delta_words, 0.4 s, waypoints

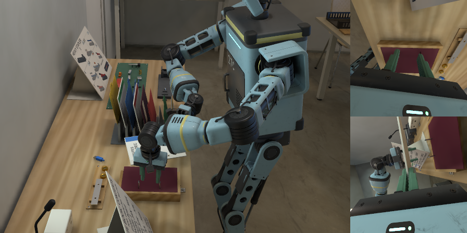R 28 943 1475, -43 16 -89, 1 99 17, 3. L -51 1010 1273, 0 99 15, -98 -3 19, 45. Base. Camera 1916, 2 51 86, 100 -4 0

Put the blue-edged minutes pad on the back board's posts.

R right 3 down 68 near 30 tipnear 3 cw 14 tipleft 3 close 3 L right 0 B500500500
